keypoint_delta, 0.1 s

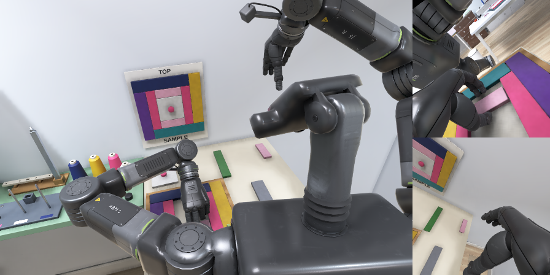R 162 228 620, 1 100 0, -3 0 100, 96, tips 15 -12 123, 21 106 124, 4 106 125, -13 107 122, -28 104 102. L -81 612 459, 6 97 -24, -21 25 94, 39, tips 14 -19 124, 24 -73 125, 6 -73 125, -11 -42 56, -22 -42 51. Base. Camera 640, -4 55 84, 100 7 0

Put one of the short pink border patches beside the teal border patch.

R500500500 L503501490499500496500494488t500501500i500500500m500500500r500501502l500501501 B500500500
